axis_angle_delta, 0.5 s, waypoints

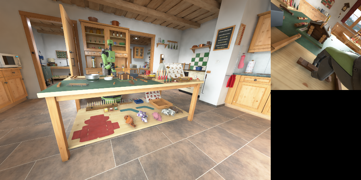R 650 -266 782, 1 1 -100, 95 -31 0, 15, tips 15 30 124, 24 60 125, 7 61 125, -10 42 58. Base. Camera 2028 -1071 988, -70 66 -27, 68 73 2

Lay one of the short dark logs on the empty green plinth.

position: 0.4 -4.1 5.1; rotation: -0.68 -0.59 -0.42 5.0; gripper: 0.1; thumb: 0.2 1.5 -0.5; index: -0.1 -0.8 -0.3; middle: -0.1 -0.7 -0.3; ring: 0.0 0.1 -0.2
base: 0.0 0.0 0.0
